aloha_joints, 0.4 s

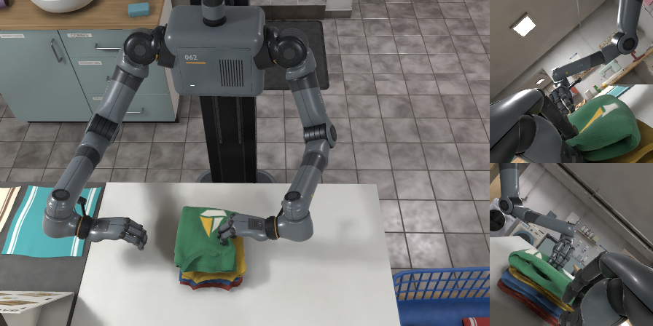R joints 29 31 2 79 102 -93 -71, 581 -192 111, 2 57 -82, 3 82 57, 10, tips 16 33 123, 25 60 125, 6 60 124, -14 61 121. L joints 22 24 -10 93 99 -77 -67, 544 49 91, 2 -64 -77, -2 77 -64, 3, tips 16 -34 125, 24 -53 126, 6 -53 126, -13 -48 122. Torso joints 718. Base. Camera 1189 178 1284, -60 -6 -80, -6 100 -3
[0.376, 0.414, -0.174, 1.620, 1.733, -1.338, -1.178, 0.03, 0.016, -0.034, 0.125, 0.024, -0.053, 0.126, 0.006, -0.053, 0.126, -0.013, -0.048, 0.122, 0.499, 0.549, 0.031, 1.373, 1.777, -1.622, -1.244, 0.10, 0.016, 0.033, 0.123, 0.025, 0.060, 0.125, 0.006, 0.060, 0.124, -0.014, 0.061, 0.121, 0.718, 0.000, 0.000, 0.000]

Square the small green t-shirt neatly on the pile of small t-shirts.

[0.371, 0.418, -0.169, 1.622, 1.734, -1.339, -1.177, 0.00, 0.022, -0.076, 0.103, 0.022, -0.027, 0.113, 0.006, -0.040, 0.118, -0.012, -0.047, 0.121, 0.500, 0.549, 0.030, 1.372, 1.776, -1.622, -1.244, 0.11, 0.016, 0.033, 0.123, 0.025, 0.060, 0.125, 0.006, 0.060, 0.124, -0.014, 0.061, 0.121, 0.718, 0.000, 0.000, 0.000]
